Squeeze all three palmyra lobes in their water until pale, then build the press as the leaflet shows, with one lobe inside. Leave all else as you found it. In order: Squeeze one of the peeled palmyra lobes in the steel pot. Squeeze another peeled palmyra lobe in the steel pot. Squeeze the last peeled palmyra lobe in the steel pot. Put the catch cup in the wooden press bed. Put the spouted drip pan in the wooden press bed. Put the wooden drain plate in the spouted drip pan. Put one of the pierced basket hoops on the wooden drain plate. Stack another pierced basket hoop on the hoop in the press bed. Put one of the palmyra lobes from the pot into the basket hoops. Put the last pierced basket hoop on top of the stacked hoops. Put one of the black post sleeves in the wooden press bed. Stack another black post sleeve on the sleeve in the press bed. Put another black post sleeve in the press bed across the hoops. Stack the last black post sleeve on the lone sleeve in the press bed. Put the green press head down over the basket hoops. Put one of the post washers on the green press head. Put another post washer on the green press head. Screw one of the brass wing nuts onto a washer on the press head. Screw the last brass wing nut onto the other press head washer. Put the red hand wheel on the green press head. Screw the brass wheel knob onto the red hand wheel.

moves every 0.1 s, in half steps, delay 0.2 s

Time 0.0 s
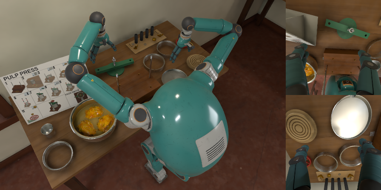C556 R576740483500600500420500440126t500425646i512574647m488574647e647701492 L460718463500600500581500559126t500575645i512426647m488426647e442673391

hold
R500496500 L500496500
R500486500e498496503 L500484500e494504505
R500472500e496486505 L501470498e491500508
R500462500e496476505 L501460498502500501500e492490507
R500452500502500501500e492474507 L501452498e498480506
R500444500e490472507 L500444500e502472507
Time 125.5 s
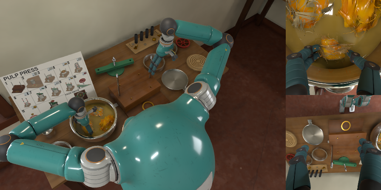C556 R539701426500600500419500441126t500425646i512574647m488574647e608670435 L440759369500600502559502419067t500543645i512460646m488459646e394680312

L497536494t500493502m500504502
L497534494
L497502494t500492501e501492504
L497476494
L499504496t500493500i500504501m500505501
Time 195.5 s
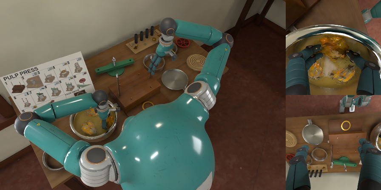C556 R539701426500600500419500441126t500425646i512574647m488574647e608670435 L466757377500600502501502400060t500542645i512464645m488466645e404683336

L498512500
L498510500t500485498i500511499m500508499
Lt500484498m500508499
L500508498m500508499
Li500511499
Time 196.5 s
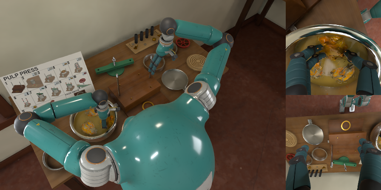C556 R539700426500600500419500441126t500425646i512574647m488574647e608670435 L466756377500600502501502400046t500534644i512467646m488475645e404682336

L498504500t500492499i500510499m500501500
L498494498t500495500i500509500m500499501
L499482496498502500500t500497500i500507500m500498501
L500474498t500499500m500498501
L502472498498500500500t500500501i500503500m500499501
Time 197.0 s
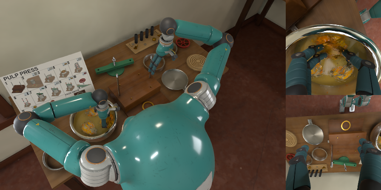C556 R539700427500600500419500441126t500425646i512574647m488574647e608670435 L466754376500600501501501400038t500529644i512472647m488476645e404681336

L502480498t500506501i500493500m500491501
R500502500 Lt500511501i500487500m500485501
L500498500
hold
hold
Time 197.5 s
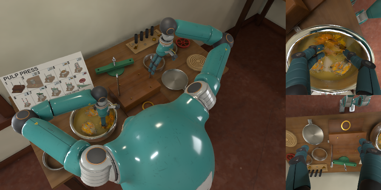C556 R539700427500600500419500441126t500425646i512574647m488574647e608670435 L466750376500600500501500400056t500537646i512465646m488464647e404678336

R500500500 L500500500m500499500
hold
L500504500
L500510500
L500514500
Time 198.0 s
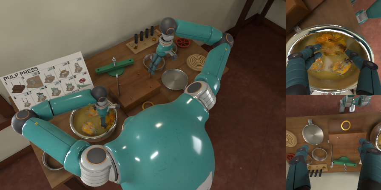C556 R539700427500600500419500441126t500425646i512574647m488574647e608670435 L466750376500600500501500400061t500540646i512461646m488461647e404678336

L500516500
L500536500
L500558500
L500556500
L499540496i500501501
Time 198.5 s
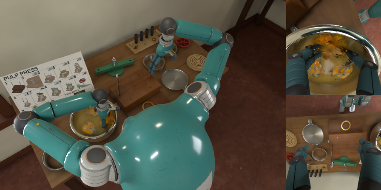C556 R539700426500600500419500441126t500425646i512574647m488574647e608669435 L466757377500600500501500400063t500541645i512460646m488461647e404683336

L499504496
L499468496i500502502
L498490498t500498501
L500530500
L500548498i500501500
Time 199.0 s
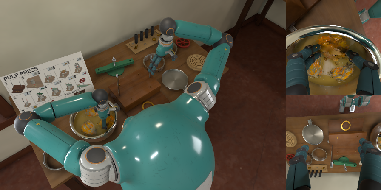C556 R539700427500600500419500441126t500425646i512574647m488574647e608670435 L466755377500600500501500400062t500540645i512461647m488461647e404682336

L499540496t500499500
L499504496
L499468496
L498490498i500503501
L500530500i500502500
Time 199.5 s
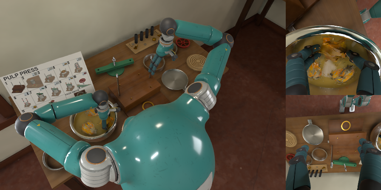C556 R539701427501600499419500441126t500425646i512574647m488574647e608670435 L466756376500600500501500400063t500540645i512460647m488461647e404682336

L500548498i500500499
L500538498i500501500
L500504498
L499468496
L500490498t500498501e498486500
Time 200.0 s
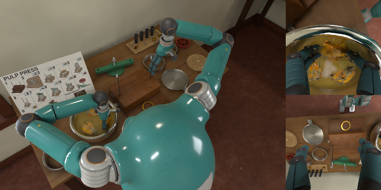C556 R539701426500600500419500441126t500425646i512574647m488574647e608670435 L466757376500600501501501400064t500541645i512460645m488460646e404684336

L500530500i500501501
L500548500t500501500
L500538498
L499504496t500499501
L499468496t500498501
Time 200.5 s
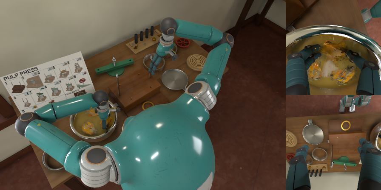C556 R539700426500600500419500441126t500425646i512574647m488574647e608669434 L466758377500600501501501400065t500542645i512460646m488460646e404683336

L500490498t500498501
L500530500
L500548498
L500538498
L499504496
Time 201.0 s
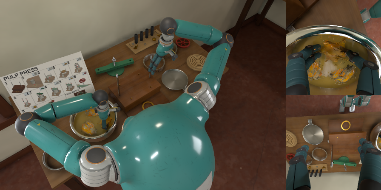C556 R539700426500600500419500441126t500425646i512574647m488574647e608669435 L466758377500600501501501400064t500541645i512460646m488460646e404683336

L499468496
L500490500t500498501
L500530500
L500548498
L498538498t500499500i500501500
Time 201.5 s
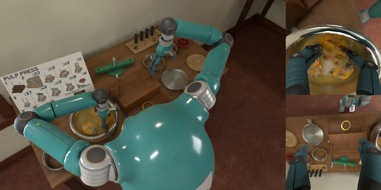C556 R539700426500600500419500441126t500425646i512574647m488574647e608669435 L466757377500600500501500400063t500540646i512460647m488461647e404683336

L499504496t500499500i500502500
L499468496
L498490498i500503501
L500528500m500501500
L502550498i500501500
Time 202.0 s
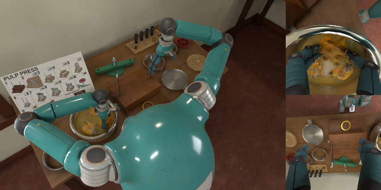C556 R539700427500600500419500441126t500425646i512574647m488574647e608670435 L466755377500600500501500400062t500540645i512461646m488461647e404682336

L500538498i500501500
L499502496e498494500
L499466496i500503501e496472501
L500490498t500498501e498490500
L500530500e502518500
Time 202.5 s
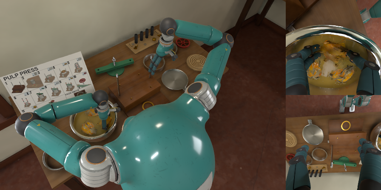C556 R539701427500600499419500441126t500425646i512574647m488574647e608670435 L466756376500600500501500400063t500541645i512460646m488461646e404682336

L500548500e504530501
L500538498i500501500e502522500
L499504496i500501501e498500500
L499466496
L498490500t500498501i500502501
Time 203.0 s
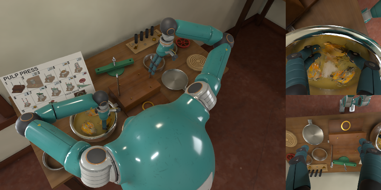C556 R539700426500600500419500441126t500425646i512574647m488574647e608670435 L466757376500600501501501400065t500541645i512460646m488460646e404683336

L500530502
L502548498
L499540496
L499504496
L499466496
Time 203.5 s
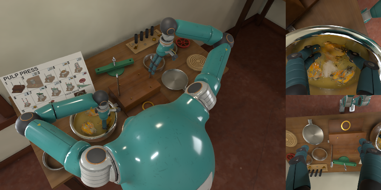C556 R539700426500600500419500441126t500425646i512574647m488574647e608669435 L466758377500600501501501400065t500541645i512459646m488460646e404684336

L498490498i500503501
L500530500
L502548498
L500540498i500501500
L500504498t500499500
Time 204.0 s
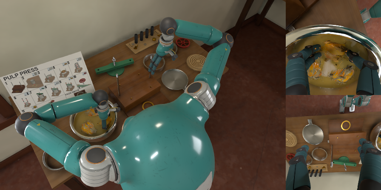C556 R539700426500600500419500441126t500425646i512574647m488574647e608669435 L466758377500600501501501400064t500541645i512460646m488460646e404684336

L499466496
L500490498t500498501
L500530500i500502501
L500548498i500500501
L500538498
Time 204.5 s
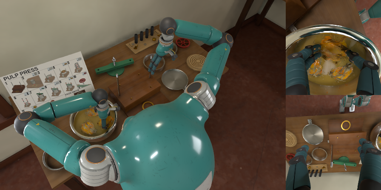C556 R539700426500600500419500441126t500425646i512574647m488574647e608670435 L466757377500600500501500400063t500541645i512460646m488461646e404684336

L499504496i500502501
L499468496e496472501
L500490500
L500528500t500499500
L500548498
